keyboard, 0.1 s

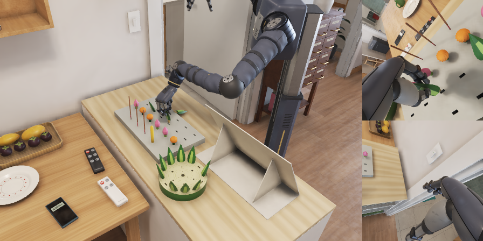R 109 504 1663, 0 100 0, -100 0 6, 96, tips 15 -12 123, 21 106 124, 4 106 125, -13 107 122, -28 104 102. L -58 853 1201, 16 98 -11, 86 -9 51, 6, tips 16 -36 124, 24 -57 125, 6 -58 125, -10 -41 61, -22 -40 55. Base. Camera 959, 1 60 80, 100 -2 0

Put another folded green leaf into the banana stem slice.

L> d3 r11 s6 q1 x6
